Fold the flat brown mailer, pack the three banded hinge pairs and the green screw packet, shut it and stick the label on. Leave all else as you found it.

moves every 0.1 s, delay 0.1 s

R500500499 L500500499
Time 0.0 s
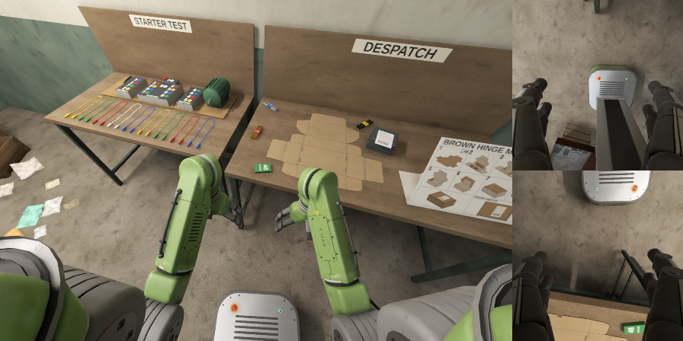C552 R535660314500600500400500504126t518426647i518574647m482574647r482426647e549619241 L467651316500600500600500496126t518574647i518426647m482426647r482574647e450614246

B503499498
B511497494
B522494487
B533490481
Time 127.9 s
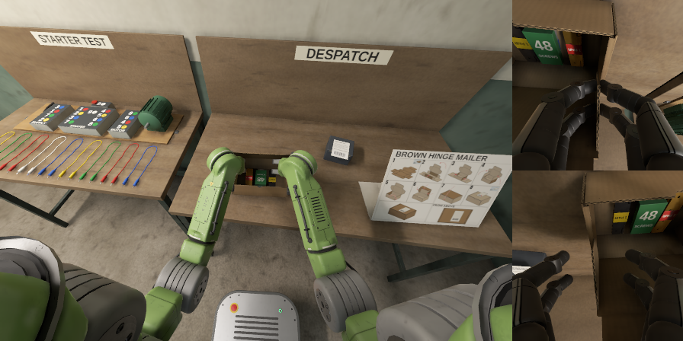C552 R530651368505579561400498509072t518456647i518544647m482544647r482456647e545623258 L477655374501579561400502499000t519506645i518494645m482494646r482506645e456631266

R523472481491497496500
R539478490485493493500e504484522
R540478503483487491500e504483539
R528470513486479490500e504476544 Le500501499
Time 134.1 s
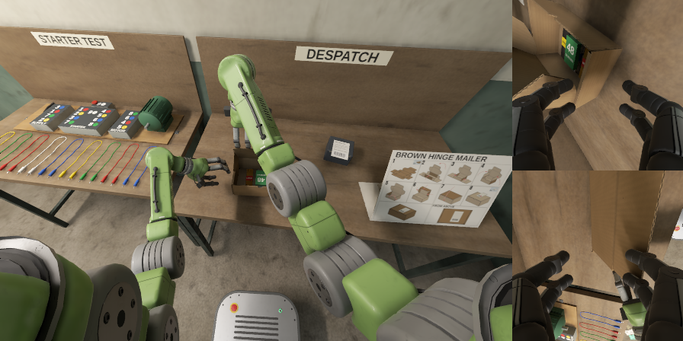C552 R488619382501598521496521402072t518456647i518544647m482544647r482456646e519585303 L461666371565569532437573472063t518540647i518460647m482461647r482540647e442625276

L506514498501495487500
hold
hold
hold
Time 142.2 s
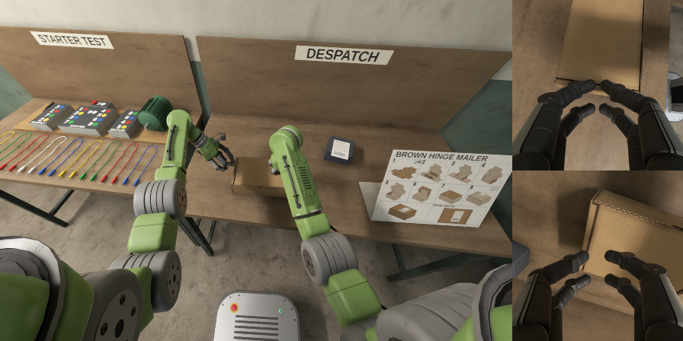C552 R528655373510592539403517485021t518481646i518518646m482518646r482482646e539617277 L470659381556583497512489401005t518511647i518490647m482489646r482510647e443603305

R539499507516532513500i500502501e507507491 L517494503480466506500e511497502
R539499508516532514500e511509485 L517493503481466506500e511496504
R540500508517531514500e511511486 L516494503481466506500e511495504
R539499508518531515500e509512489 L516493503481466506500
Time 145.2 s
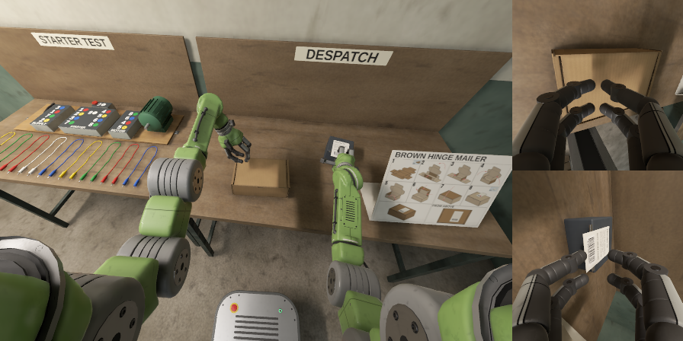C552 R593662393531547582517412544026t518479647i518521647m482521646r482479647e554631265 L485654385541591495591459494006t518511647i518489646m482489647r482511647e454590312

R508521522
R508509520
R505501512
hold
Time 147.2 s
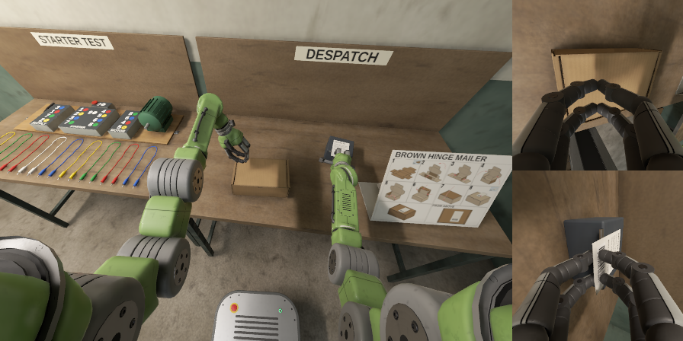C552 R596670401532547583516412544000t518492647i518509648m482510647r482493647e557631275 L485654385541591495591459494000t518505647i518493647m482494647r482506647e454590311

Rt500504499i500491497m500496498r500505498
Rt500508497i500488495m500492496r500510495 Lt500497498
Ri500488495m500492496
Li500505498
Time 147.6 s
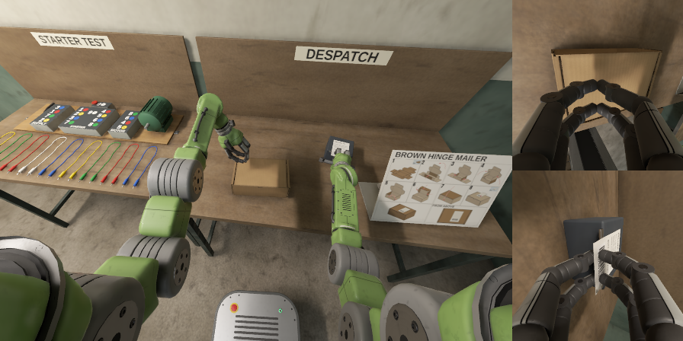C552 R596670402532547583516412544000t518494647i518509647m482509647r482494647e557631275 L485654385541591495591459494000t518505646i518493646m482493646r482506647e454590311

Rr500508496 Lr500495497
Lm500505498
hold
Lr500495498
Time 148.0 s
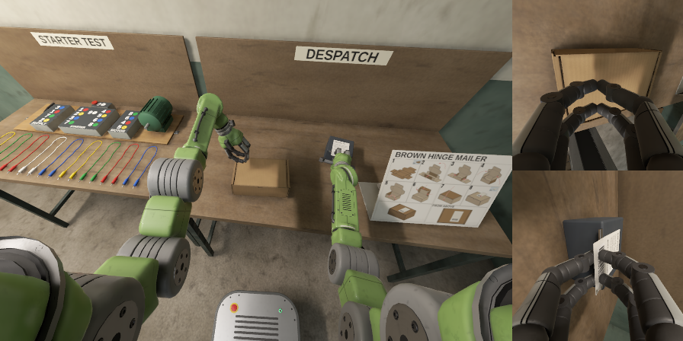C552 R596670402532547583516412544000t518495646i518508647m482508646r482495646e557631275 L485654385541591495591459494000t518505646i518493646m482493646r482506646e454590311

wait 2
Lt500497499r500495498
hold
Lm500504498
Lt500497498i500504498
hold
Lt500498498r500496498
hold
Li500504499
R500493499
R500482498
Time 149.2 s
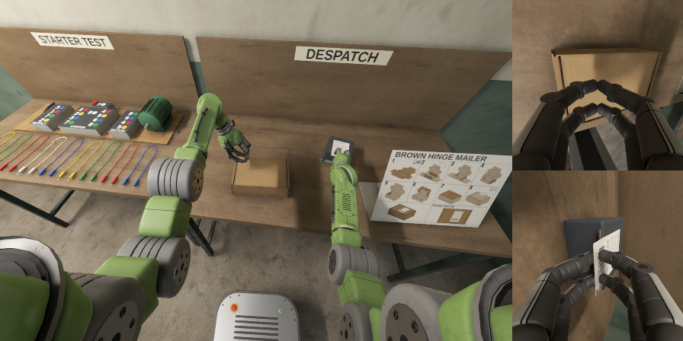C552 R596670402532547583516412544000t518495646i518508647m482508646r482495646e557631275 L485654385541591495591459494000t518506646i518493646m482493646r482506646e454590311

R499468496
R497454493i500489495r500506498
R492447491
R485448488
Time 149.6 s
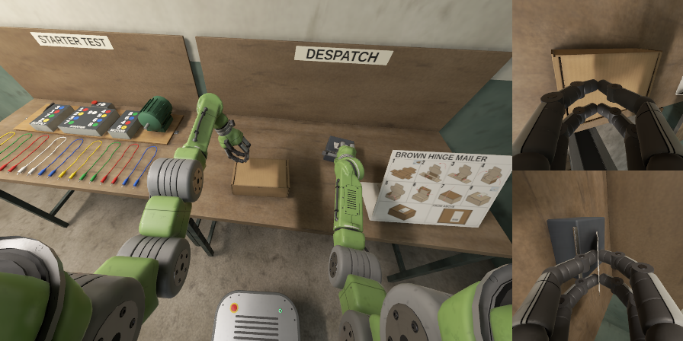C552 R595656400532547583516412544000t518495646i518507647m482508646r482495646e557629273 L485654385541591495591459494000t518506646i518493646m482493646r482506646e454590311

R475452487499499501500
R466458486499497501500
R460463485499496500500 Lm500503498
R458465483498496500500
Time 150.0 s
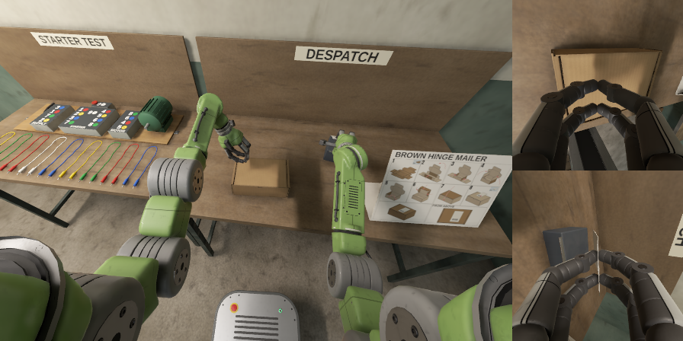C552 R584637394529548583516412545000t518495646i518507647m482508646r482495646e554626269 L485654385541591495591459494000t518506646i518493646m482493646r482506646e454590311

R457465483498496500500
R457465483499496501500
R457466484499496501500
R457465484499496500500
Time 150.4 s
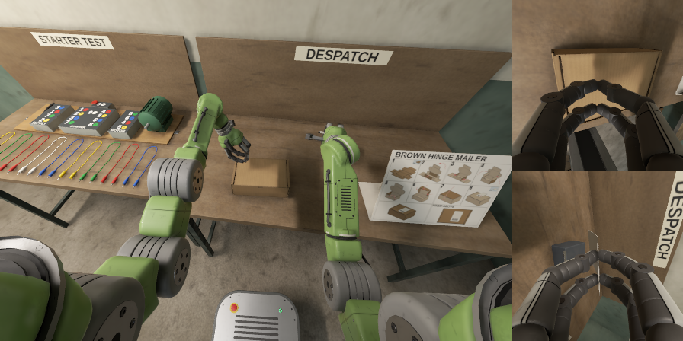C552 R566622387524550583513413548000t518495646i518507647m482508646r482495646e550623264 L485654385541591495591459494000t518506646i518493646m482493646r482506646e455590311

R456466484498496500500
R455470483498496501500
R454481484499495501500 Lr500497498
R452498485498494501500
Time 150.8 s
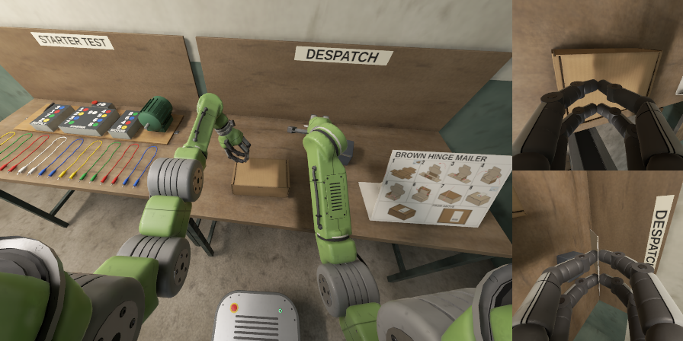C552 R547609380519552583511414550000t518495646i518507647m482508646r482495646e546618263 L485654385541591495591459494000t518506646i518493646m482493646r482506646e455590311

R454517486498495501500
R460532489499495501500
R465542492499495500500
R467544493499496500500 Li500503499
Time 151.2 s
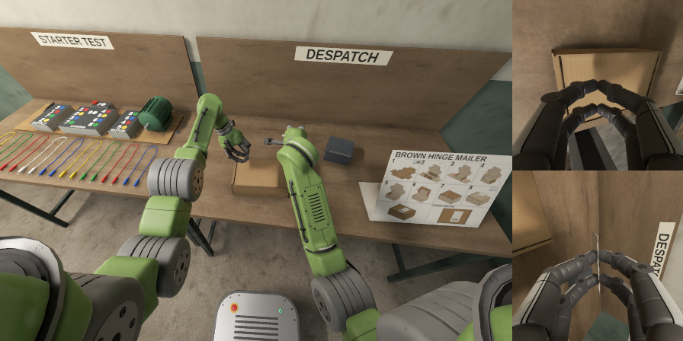C552 R529619375513554583507416553000t518495646i518507647m482508646r482495646e543620259 L485654385541591495591459494000t518506646i518493646m482493645r482506646e455590312

R468544492499496501500
R468544492499496501500
R470541493499496501500
R474535494499496500500
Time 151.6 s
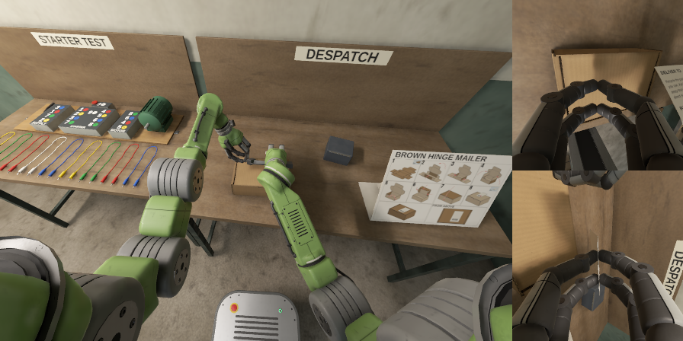C552 R515638372508555583505417555000t518495646i518507647m482508646r482495646e543625254 L485654385541591495591459494000t518506646i518493646m482493645r482506646e455590311

R482525495499497500500
R492511497
R498501498
hold
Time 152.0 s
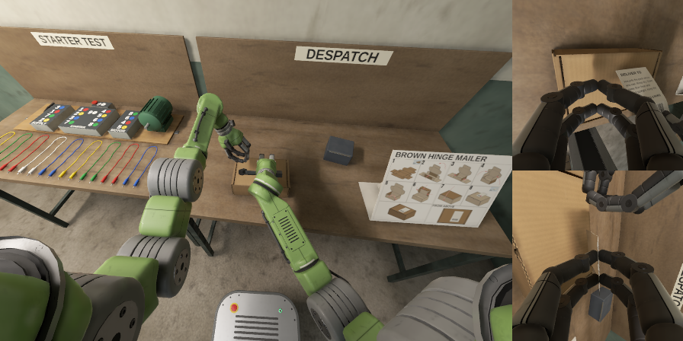C552 R508647371506556583503417556000t518495646i518507647m482508646r482495646e542628253 L485654385541591495591459494000t518506646i518493646m482493645r482506646e455590311

hold
hold
R500509498499500500500e501495499
R499520496497499501500e501496498 L503500499
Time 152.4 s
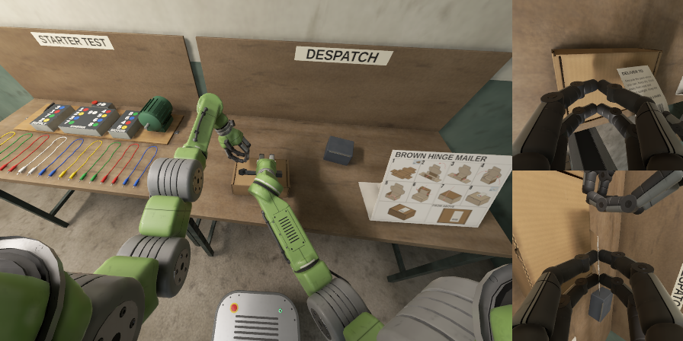C552 R508647371505556583503417556000t518495646i518507647m482508646r482495646e542628253 L485654385541591495591459494000t518506646i518493646m482493645r482506646e455590311

R499525494496499501500e501501499 L515503498
R500524494495500501500 L529507496t500498499
R500520494491500501500 L539508496500499500500
R500517494488500501500 L543509496
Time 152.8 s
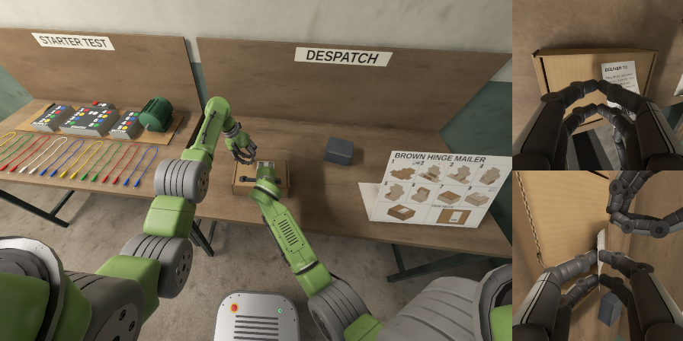C552 R508658369504562578504422562000t518495646i518507647m482508646r482495646e543629253 L494657385541591495591459494000t518506646i518493646m482493645r482506646e458591312

R500515495488499501500 L539513496
R500513497490500501500 L530516496
R500507499494500500500 L518518497
R500502499 L509516498
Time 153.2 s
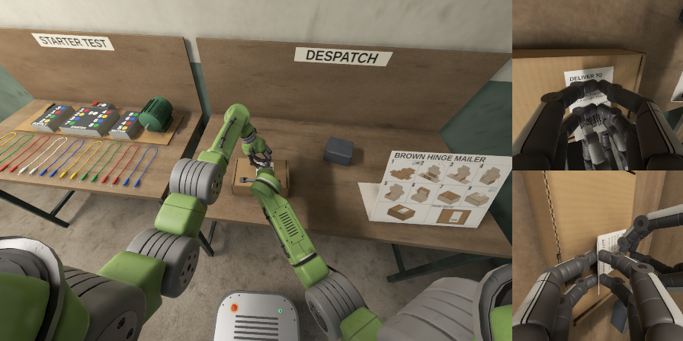C552 R507665367503573568505432573000t519495646i518507647m482508646r482495646e541627256 L508663384540591495591459495000t518506646i518493646m482493645r482506646e465593312

L504512498
L501508498t500497499
L500507497t500497499
hold
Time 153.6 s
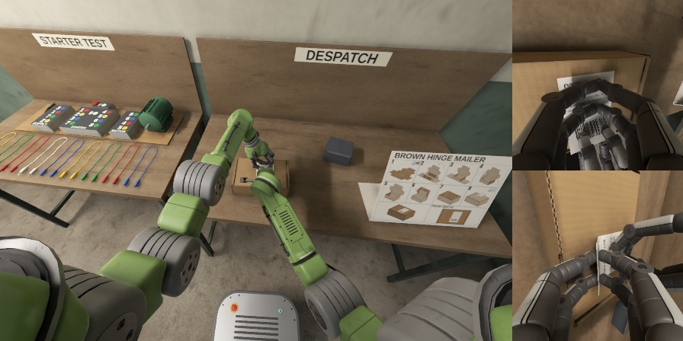C552 R508666368503574567504433574000t518495646i518507647m482508646r482495647e541627257 L510667384541591496591459495000t518507646i518496645m482493645r482506646e467595313

Rt500507497i500488495m500493497r500505498
Li500499500
Rt500505498i500491496m500495498r500504498 Lt500497498
Rt500502499i500497498m500498499r500501499
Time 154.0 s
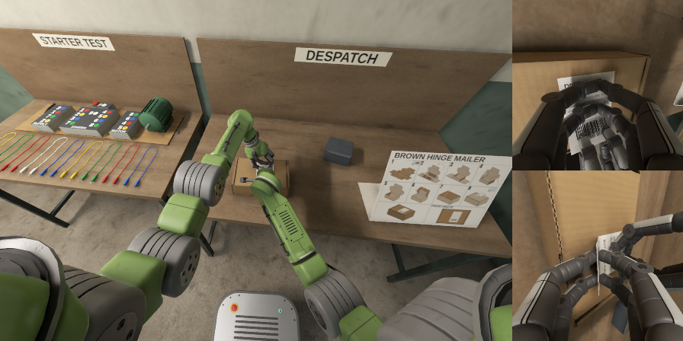C552 R508666368503574567504433574000t518495646i518507647m482508646r482495647e541627258 L510667384541591496591459495000t518508646i518496644m482494645r482506646e467595313

Rt500499500i500501500m500501500r500499500
Rt500498500i500501500r500499500
Rt500498500i500502500m500502500r500498500 Lt500498499
Rt500497500i500503500m500503500r500497500 Li500499501
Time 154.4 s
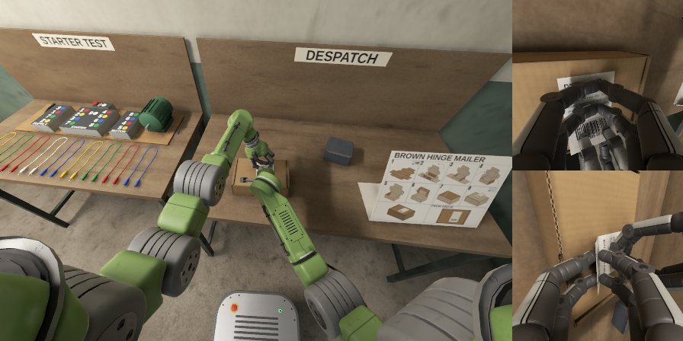C552 R508665368503574567504433574000t518493646i518508647m482509646r482494647e541627257 L510667384541591496591459495000t518508646i518496644m482494645r482507646e467595313

Rt500494500i500506500m500506500r500492500
Rt500487500i500510500m500511500r500486499
Rt500486499i500509500r500485499 Lm500502500
Rt500488499m500506500r500487498
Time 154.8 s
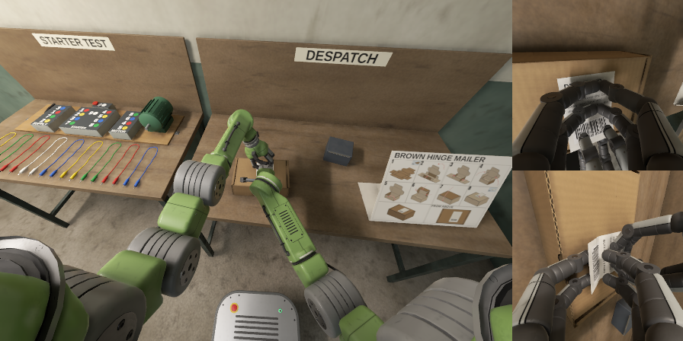C552 R508665368503574567504433574015t518485647i518515647m482516646r482485647e541627257 L510667384541591496591459495000t518508646i518496644m482494645r482507646e467595313

Rt500491500m500502500r500489499 Li500498501r500497499
Rt500493500
Rt500500501i500493497m500495498r500502499 Lt500498499
Rt500510498i500482493m500484494r500515495
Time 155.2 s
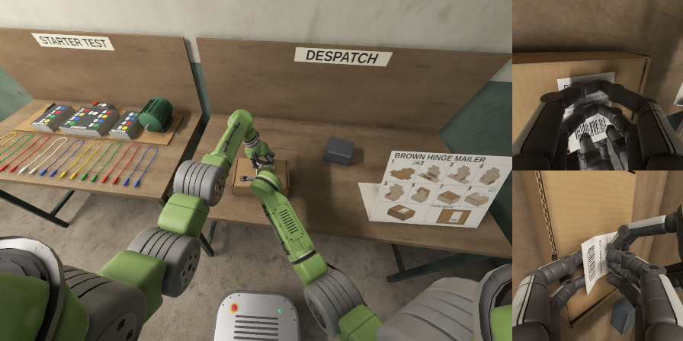C552 R508665368503574568504432574025t518479645i518520647m482520646r482480645e541627258 L510667384541591496591459495000t518508646i518496644m482495645r482507646e467595313

Rt500519493i500470485m500472487r500528488
Rt500521490i500470483m500471484r500530485 Lm500501499
R500498498t500508496i500488495m500488495r500515493
R500497498t500505499i500494499m500495499r500510496
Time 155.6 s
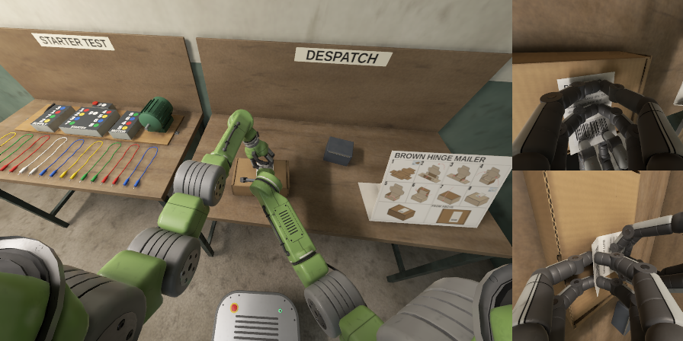C552 R508666368503574567504433574000t518490642i518502640m482504640r482492642e541627257 L510667384541591496591459495000t518508646i518496643m482495644r482507646e467595313

Rt500501501i500499502m500500502r500505499 Lt500498499
R500496498t500499501i500502502m500503502r500502500
Rt500497501i500503502m500504502r500499500
R500497499t500496501i500505502m500505502r500498501
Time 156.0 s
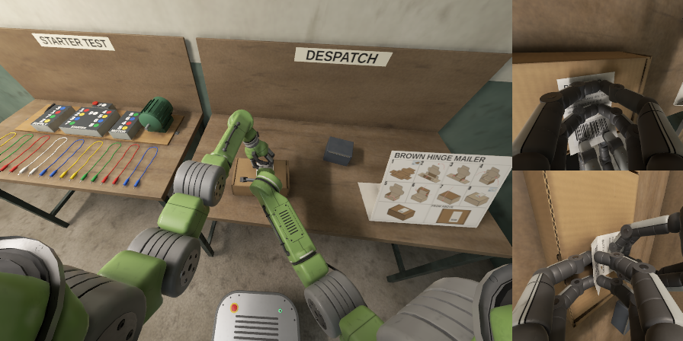C552 R508665368503574567504433574000t518489644i518503642m482506643r482491644e541627257 L510667384541591496591459495000t518508645i518496643m482494644r482507646e467595313

Ri500506502m500505502r500497501
Rt500497501i500505502m500505502r500497501
Rt500497501i500504502m500504502r500497501 Li500497501
Ri500503502r500497501
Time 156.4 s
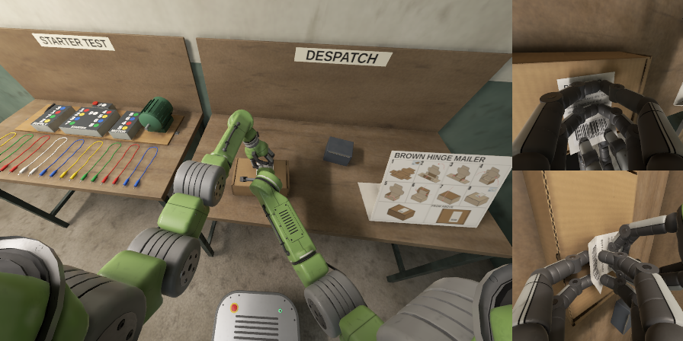C552 R508665368503574567504433574008t518485645i518509645m482511645r482488645e541627257 L510667384541591496591459495000t518508645i518496643m482494644r482507646e467595313

R500499499m500503501 Li500497502
R500499498i500502500
R500499496t500499500i500502500r500499500
R500498493r500499500
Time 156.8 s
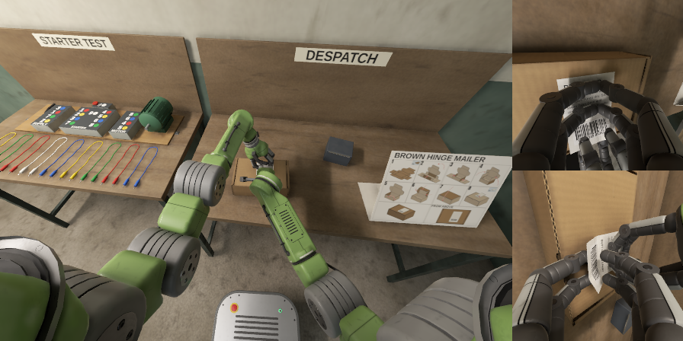C552 R508664368503574567504433574012t518483646i518511646m482514646r482486646e541627257 L510667384541591496591459495000t518508645i518496643m482494644r482507646e467595313

R499497490m500501500 Lt500499499
R499497486 Lm500500501
R499497485 Lr500497498
R499498485
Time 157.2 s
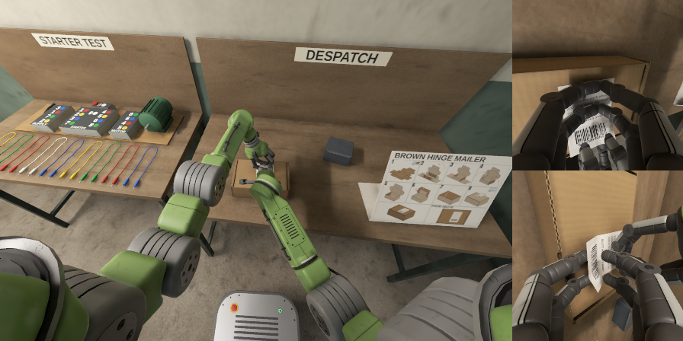C552 R507664364504574567504433574014t518482646i518513646m482515646r482485647e542627255 L510667384541591496591459495000t518509645i518497643m482495644r482507646e466595313

R499498487 Lm500499500
R499498489
R499498493r500499500
hold
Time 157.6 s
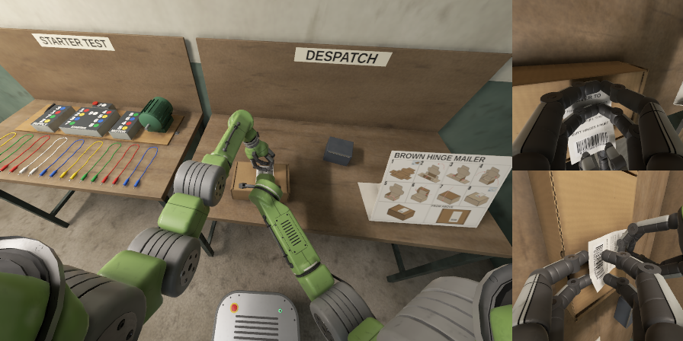C552 R507664360503574567504432574014t518483646i518513646m482515646r482485646e543627252 L510668384541591496591459495000t518509645i518497643m482495644r482508646e466595313

hold
hold
R500500498
hold
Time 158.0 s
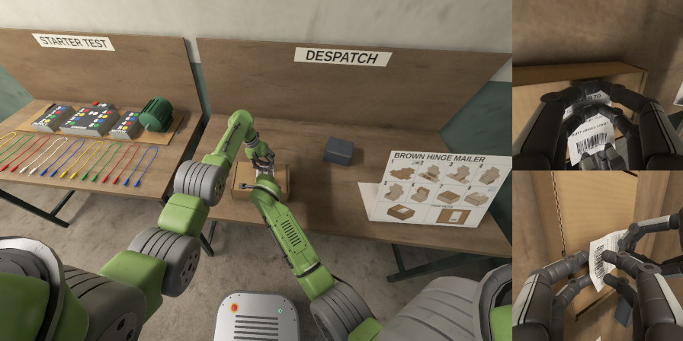C552 R507664360503574567504433574014t518483646i518513646m482515646r482485646e543627252 L510668384541591496591459495000t518509645i518497643m482495643r482508646e466595313

hold
Lm500499501
hold
hold
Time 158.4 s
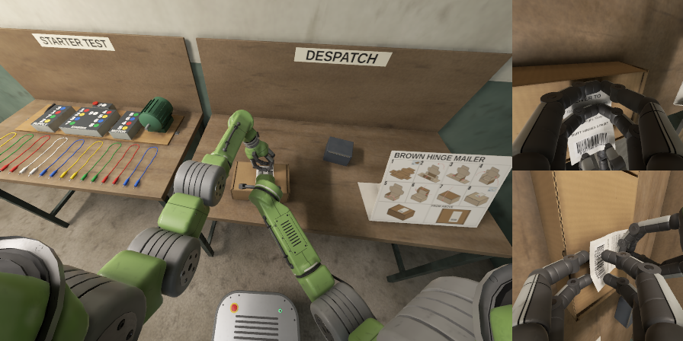C552 R507664360503574567504433574014t518482646i518513646m482515646r482485646e543627251 L510668384541591496591459495000t518509645i518497643m482495643r482508646e467595313

hold
hold
Rt500499501i500506501m500503501r500497501
Rt500498501i500507501m500505501r500496500 Lr500497499
